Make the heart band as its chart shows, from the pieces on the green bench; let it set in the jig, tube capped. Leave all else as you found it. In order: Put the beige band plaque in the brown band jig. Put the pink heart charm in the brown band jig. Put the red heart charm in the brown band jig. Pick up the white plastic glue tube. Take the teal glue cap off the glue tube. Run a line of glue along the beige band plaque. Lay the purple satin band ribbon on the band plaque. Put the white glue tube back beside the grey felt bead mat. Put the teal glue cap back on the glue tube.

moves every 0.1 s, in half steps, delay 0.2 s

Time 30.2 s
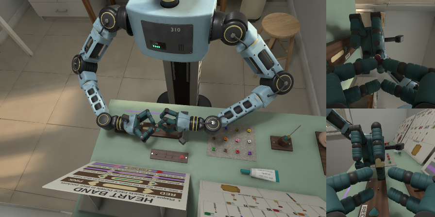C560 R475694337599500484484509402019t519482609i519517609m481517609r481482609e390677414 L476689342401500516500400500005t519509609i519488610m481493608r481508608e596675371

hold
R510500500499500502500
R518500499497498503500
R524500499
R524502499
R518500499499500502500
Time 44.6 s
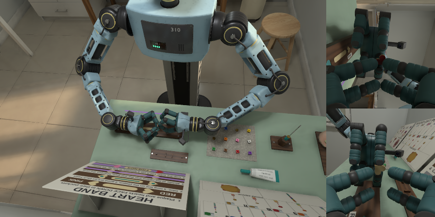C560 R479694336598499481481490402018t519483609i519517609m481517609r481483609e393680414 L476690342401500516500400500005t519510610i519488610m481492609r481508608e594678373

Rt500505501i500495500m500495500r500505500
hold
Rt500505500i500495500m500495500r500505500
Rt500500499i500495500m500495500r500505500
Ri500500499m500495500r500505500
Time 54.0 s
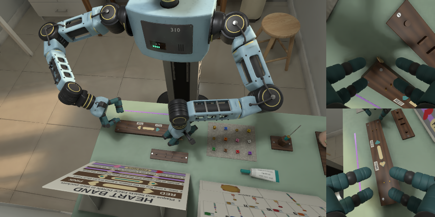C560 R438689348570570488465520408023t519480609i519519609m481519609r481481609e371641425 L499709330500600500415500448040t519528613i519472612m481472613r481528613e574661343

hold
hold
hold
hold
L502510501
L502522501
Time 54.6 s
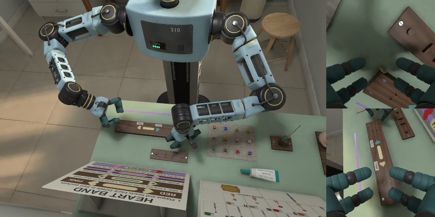C560 R438689348570570488465520408023t519480609i519519609m481519609r481481609e371641425 L502712328500600500412500452041t519529613i519472613m481472613r481528613e576661344

L503530503
L505528504
L507520503
L512510502
L514504501
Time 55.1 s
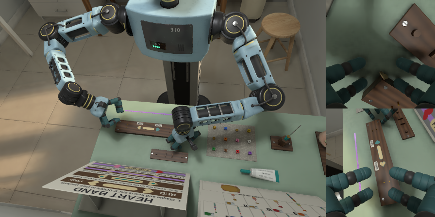C560 R438689348570570488465520408023t519480609i519519609m481519609r481481609e371641425 L502716329500600500412501452041t519529613i519472613m481472613r481528613e576662345

L516502500
L516500500
L517500498
L517498498
L517498498
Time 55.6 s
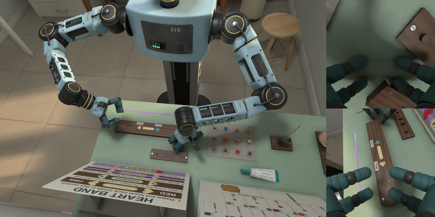C560 R438689348570570488465520408023t519480609i519519609m481519609r481481609e371641425 L505718328500600500412500452041t519529613i519472613m481472613r481528613e579662346

L517498498
L517500501
L517500501
L517500501
L517500501
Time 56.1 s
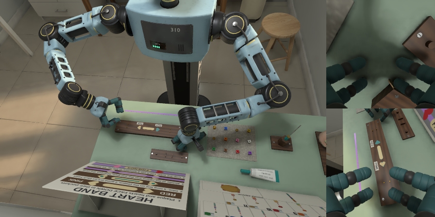C560 R438689348570570488465520408023t519480609i519519609m481519609r481481609e371641425 L508717328500600500412500452041t519529613i519472613m481472613r481529613e581662347

L517498501
L517498504
L518498507
L518500509
L517498511
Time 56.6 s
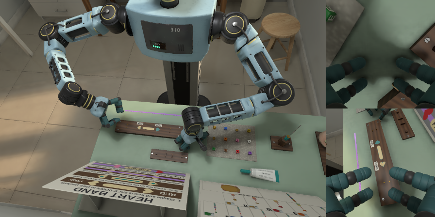C560 R438689348570570488465520408023t519480609i519519609m481519609r481481609e371641425 L511717328500600500412500452041t519529613i519472613m481472613r481529613e584661348

L512490510
L507480508
L494466508
L484456510t500497497i500503497m500503497r500497497
L471452517t500491496i500509496m500508496r500491496
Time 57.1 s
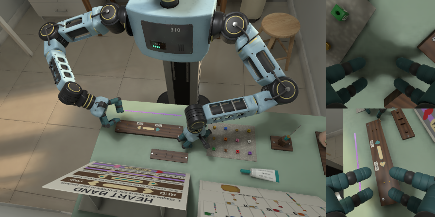C560 R438689348570570488465520408023t519480609i519519609m481519609r481481609e371641425 L513716330500600500412500452041t519529613i519472613m481472613r481529613e587660349

L463454524t500497499i500502499m500501499r500498499
L471468520t500499499i500503498m500503498r500497498
L483482515t500497499i500504499m500504499r500496499
Lt500496498i500504498m500505498r500496498
Lt500496497i500505497m500505497r500495497
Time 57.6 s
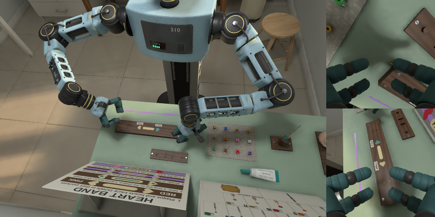C560 R438689348570570488465520408023t519480609i519519609m481519609r481481609e371641425 L508707333500600500412500452030t519524610i519477610m481476610r481523610e583659346

Lt500499500i500501500m500501500r500499500
Lt500499500i500502500m500502500r500498500
L492500504t500501501i500499501m500499501r500501501
L475500508t500500501m500500501r500500501
L460502512i500499501
L450502514
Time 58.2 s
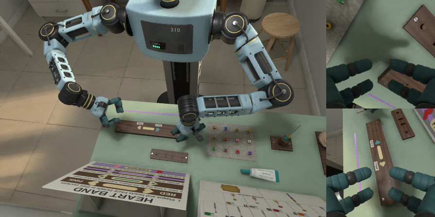C560 R438689348570570488465520408023t519480609i519519609m481519609r481481609e371641425 L507707333500600500412500452022t519520608i519481608m481481608r481519608e582659346

L457502512
L473500509
L488498506499500502500
R503498503 L497498503
hold
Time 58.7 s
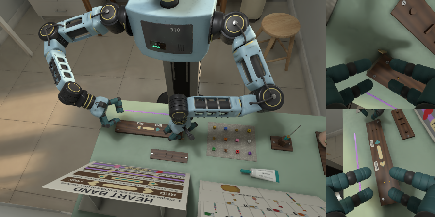C560 R438689348570570488465520408023t519480609i519519609m481519609r481481609e371641425 L499708335501600500412501452023t519520609i519480609m481481609r481519609e574661343

hold
L507504488500510500500t500501500i500499500m500499500r500501500
L513510474500520500500
L518516461500528500500
L522520453500530500500
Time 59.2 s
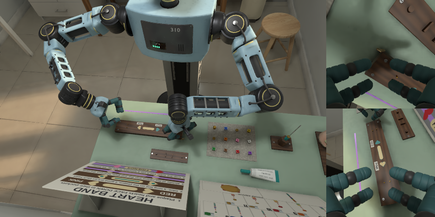C560 R438689349570570488465520408023t519480609i519519609m481519609r481481609e371641425 L499708335500600500412500453023t519520609i519480609m481480609r481519609e574661343

L521522458499526502500
L518524465499518502500
L511526480
L505526491498506499500
L503524497
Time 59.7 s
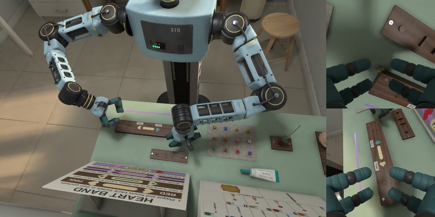C560 R438689348570570488465520408023t519480609i519519609m481519609r481481609e371641425 L502712327500600500405500469025t519521609i519479609m481480609r481520609e577660344

L502522501
L502518501
L502514501
L502510501
hold
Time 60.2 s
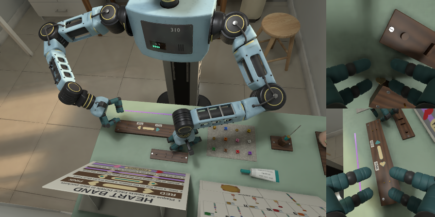C560 R438689349570570488465520408023t519480609i519519609m481519609r481481609e370641425 L503717326501600500404501472025t519521609i519479609m481480609r481520609e577661344

hold
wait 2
L502500501
L500502503t500495500i500505500m500505500r500495500
hold
Lt500499500i500501500m500501500r500499500
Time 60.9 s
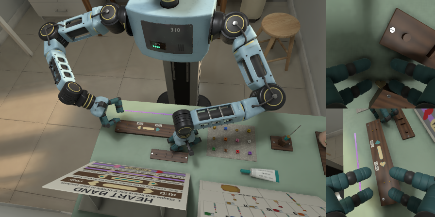C560 R438689349570570488465520408023t519480609i519519609m481519609r481481609e371641425 L503718326501600500404500472025t519520609i519479609m481480609r481520609e577661345

Lt500499499i500501499m500501499r500499499
Li500501500
Lm500502500
Li500501500m500501500r500499500
Lm500501500
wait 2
L503500503
Lt500497500i500503500m500502500r500497500
Lt500500501i500501500m500501500r500499500
L502500501
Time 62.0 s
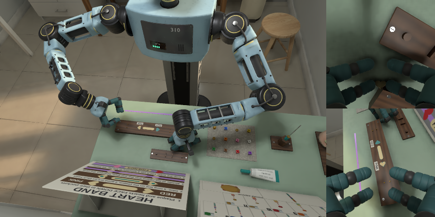C560 R438689349570570488465520408023t519480609i519519609m481519609r481481609e371641425 L502718326501600500404500472016t519516608i519484609m481485609r481516609e576662345

Lt500500501i500501500m500501500r500499500
Lt500499500
hold
L501498498
L503498497
L502498494
L506498492
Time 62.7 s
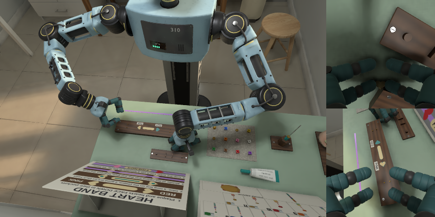C560 R438689349570570488465520408023t519480609i519519609m481519609r481481609e371641425 L503718326501600500404501472012t519515609i519486609m481486609r481514609e577662345

L506496492m500501500r500499500
L507496495
hold
Lt500499500
hold
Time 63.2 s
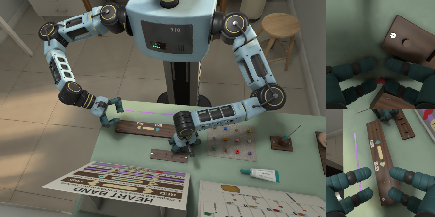C560 R438689349570570488465520408023t519480609i519519609m481519609r481481609e371641425 L503718324501600500404500472012t519515609i519486609m481487609r481513609e577661345

Lt500499500
L502500501
Lt500506500i500494500m500494500r500506500
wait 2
Li500498500
L502496501
L502488501
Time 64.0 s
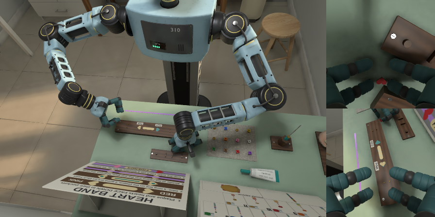C560 R438689349570570488465520408023t519480609i519519609m481519609r481481609e371641425 L503718324501600500404500472022t519519609i519481609m481481609r481519609e577661345

L502480501
L502470501
L502466501500520500500
L503468503500558500500
L505474504500594500500
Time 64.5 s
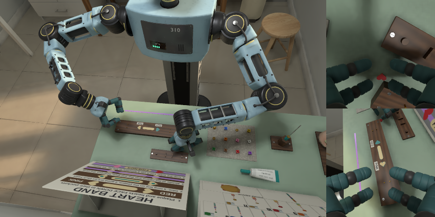C560 R438689349570570488465520408023t519480609i519519609m481519609r481481609e371641425 L504715324501600500404500472023t519520609i519480609m481481609r481519609e577660344

L505480504500616500500
L506486505500624500500
L505488507500626500500
L505492507501628498500
L505492507501628498500
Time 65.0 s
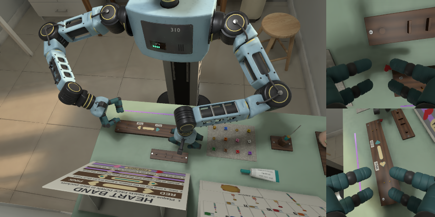C560 R438689349570570488465520408023t519480609i519519609m481519609r481481609e371641425 L504710324500600499407500538023t519520609i519480609m481481609r481519609e578656343

L506496505501628498500
L508496506502628501500
L508498506502628501500
L506500505500628500500
L506502505500628500500
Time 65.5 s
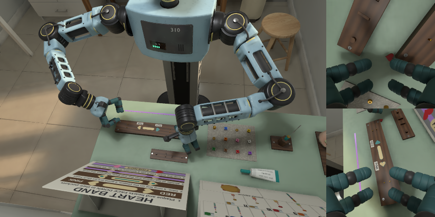C560 R438689348570570488465520408023t519480609i519519609m481519609r481481609e371641425 L505709326500600500471500596023t519520609i519480609m481481609r481519609e580652342

L506506505500628500500
L505506504500606500500
L503506503500568500500
hold
hold
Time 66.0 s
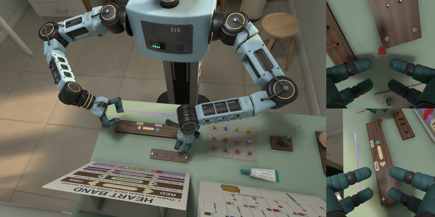C560 R438689349570570488465520408023t519480609i519519609m481519609r481481609e371641425 L506710326500600500552500585023t519520609i519480609m481481609r481519609e581650342

hold
hold
L500514503
L499530504500498500500t500498499i500503499m500503499r500497499
L499538504t500499500i500501500m500500501r500500501
L500536503t500498499i500502499m500502499r500498499
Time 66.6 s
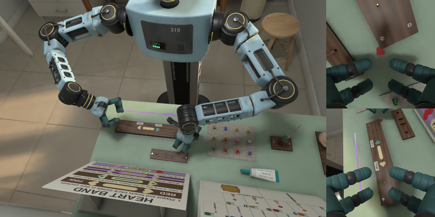C560 R438689349570570488465520408023t519480609i519519609m481519609r481481609e371641425 L506711326500600500559500581023t519520609i519480609m481481609r481519609e581650342

L502526501t500500501i500500501m500500501r500500501
L502520501
Lm500499500
hold
hold
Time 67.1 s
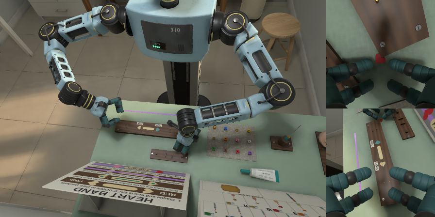C560 R438689348570570488465520408023t519480609i519519609m481519609r481481609e371641425 L506718326500600500558500581020t519518609i519482609m481482609r481518609e580652342

Lt500500499
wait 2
L502502501
L502504501t500495500i500505499m500505500r500494499
hold
Lt500495501i500505500r500495500
Lt500495500i500505500m500505500r500495500
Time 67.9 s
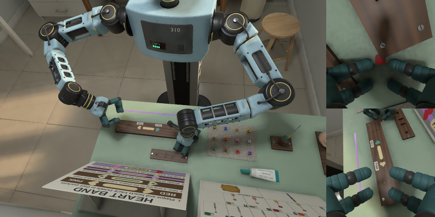C560 R438689349570570488465520408023t519480609i519519609m481519609r481481609e371641425 L506719326500600500558500581018t519517609i519483609m481482609r481517609e580653342

Lt500495500i500505500m500505500r500495500
Lt500495500i500505500m500505500r500495500
Lt500499500i500501500m500505500r500495500
L500502500t500500499i500500499m500505500r500495500
Lt500500499i500500499m500505500
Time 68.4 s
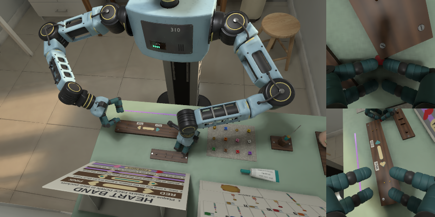C560 R438689349570570488465520408023t519480609i519519609m481519609r481481609e371641425 L506719326500600500558500581005t519510610i519489610m481490609r481509609e580653342

Lt500497498i500503498m500501498r500499498
Lt500497499r500499498
hold
Lm500501499
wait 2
Lm500501500
L502500501t500498499i500503499
Lr500500499
L502498501i500502499m500500499r500501500
hold
L502496501m500499500
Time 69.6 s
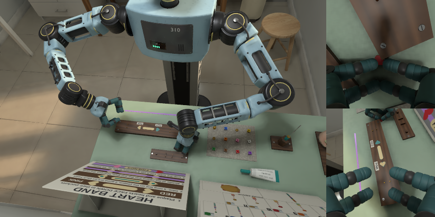C560 R438689349570570488465520408023t519480609i519519609m481519609r481481609e371641425 L506719326500600500558500581005t519510609i519489609m481492608r481506608e580653342

L502494501
L502492501
L502490501
L502486501
L502474501
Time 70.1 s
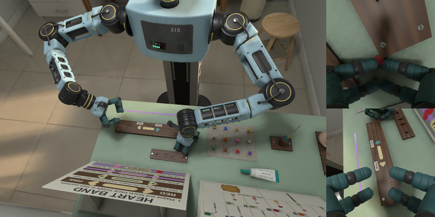C560 R438689349570570488465520408023t519480609i519519609m481519609r481481609e371641425 L506718326500600500558500581005t519510609i519488610m481491608r481507608e580653342

L499462502500496500500
L493452502502484504500
L489450504502468510500t500499500
L486452504506452515500
L486458504508440519500
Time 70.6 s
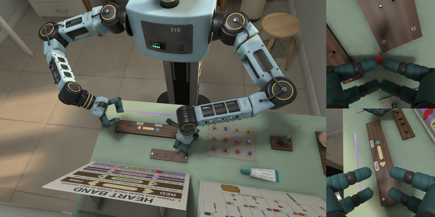C560 R438689349570570488465520408023t519480609i519519609m481519609r481481609e371641425 L505712326499600500555501584005t519510609i519488610m481491608r481507608e580651342

L486466504509434520500
L486470504511432522500
L485474506514432521500
L485476506518432522500
L485478506518432522500
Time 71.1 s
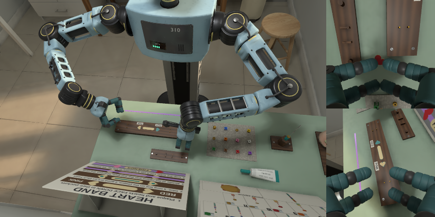C560 R438689349570570488465520408023t519480609i519519609m481519609r481481609e371641425 L502704327485599502516500599005t519510610i519489609m481491608r481507608e584650343

L485480506521432522500
L486482504524434522500
L486482504525434520500
L485484506528434520500
L485484506529436521500e516500513
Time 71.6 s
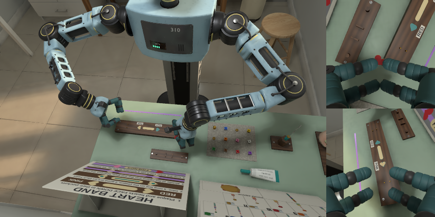C560 R438689349570570488465520408023t519480609i519519609m481519609r481481609e371641425 L498700328469595505470485594005t519510610i519489609m481491608r481507608e588651346

L485486506532436521500
L486486504533438519500
L485486506536438519500
L485488506537440517500
L485488506540440517500
